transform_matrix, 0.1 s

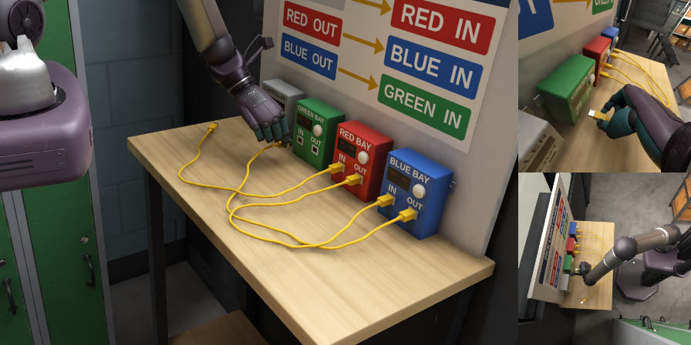R 567 213 937, 41 7 -91, 15 -99 0, 2, tips 15 36 124, 16 60 125, 7 45 63, -10 42 56, -22 42 51. Base. Camera 90 -689 1413, 38 79 -48, 91 -41 5
matrix: 0.898 0.151 0.414 0.567 0.135 -0.989 0.067 0.213 0.420 -0.005 -0.908 0.937; gripper: 0.002; thumb: 0.015 0.036 0.124; index: 0.016 0.060 0.125; middle: 0.007 0.045 0.063; ring: -0.010 0.042 0.056; little: -0.022 0.042 0.051
base: 0.000 0.000 0.000

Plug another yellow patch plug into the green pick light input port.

matrix: 0.897 0.154 0.414 0.578 0.137 -0.988 0.069 0.214 0.420 -0.005 -0.907 0.933; gripper: 0.000; thumb: 0.019 0.064 0.110; index: 0.022 0.031 0.111; ring: -0.011 0.042 0.056; little: -0.022 0.042 0.050
